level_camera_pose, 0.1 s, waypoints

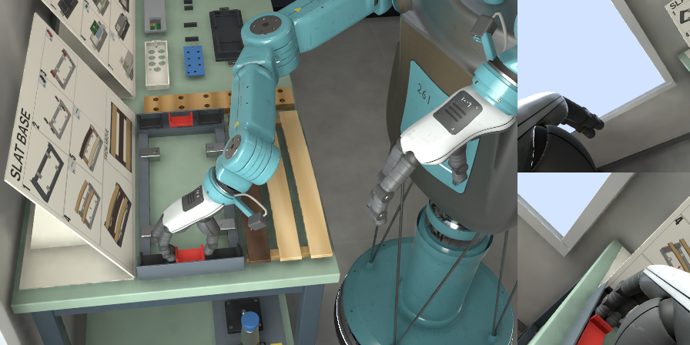R -99 911 690, 1 100 0, -99 1 -12, 46, tips 15 17 124, 21 78 125, 4 78 125. L 191 564 515, 0 100 0, 89 0 46, 96, tips 15 12 123, 21 -106 124, 4 -106 125. Base. Camera 961, 1 72 69, 100 -2 0
R475728423501600500401501488046t500500500i500500500m500500500 L548641379500600500589500546096t500500500i500500500m500500500 B500500500

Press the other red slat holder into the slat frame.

R475726423500600500401500488062t500492500i500506500m500508500
